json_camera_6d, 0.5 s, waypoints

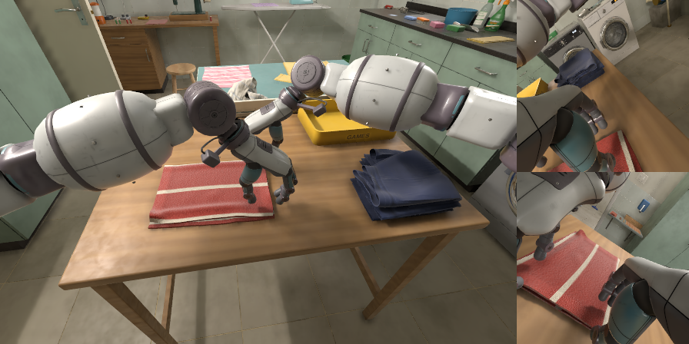R 0 -48 684, -8 75 65, -99 2 -15, 46, tips 21 25 153, 30 91 155, 6 91 155. L 19 59 562, -5 74 67, -99 5 -13, 45, tips 21 -25 153, 30 -91 155, 6 -91 154. Base. Head -10 42. Camera 464, 0 -74 -67
{"right": {"position": [0.000, -0.048, 0.684], "rotation": [0.124, 0.659, -0.742, -0.989, 0.022, -0.146], "gripper": 0.046, "thumb": [0.021, 0.025, 0.153], "index": [0.030, 0.091, 0.155], "middle": [0.006, 0.091, 0.155]}, "left": {"position": [0.019, 0.059, 0.562], "rotation": [0.131, 0.668, -0.733, -0.990, 0.050, -0.131], "gripper": 0.045, "thumb": [0.021, -0.025, 0.153], "index": [0.030, -0.091, 0.155], "middle": [0.006, -0.091, 0.154]}, "base": [0.000, 0.000, 0.000], "head": [-0.173, 0.731]}

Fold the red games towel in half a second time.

{"right": {"position": [0.001, -0.032, 0.695], "rotation": [0.124, 0.659, -0.742, -0.989, 0.022, -0.146], "gripper": 0.046, "thumb": [0.021, 0.025, 0.153], "index": [0.030, 0.091, 0.154], "middle": [0.006, 0.091, 0.155]}, "left": {"position": [0.020, 0.075, 0.574], "rotation": [0.131, 0.668, -0.733, -0.990, 0.050, -0.131], "gripper": 0.046, "thumb": [0.021, -0.025, 0.153], "index": [0.030, -0.091, 0.154], "middle": [0.006, -0.090, 0.154]}, "base": [0.000, 0.000, 0.000], "head": [-0.174, 0.731]}
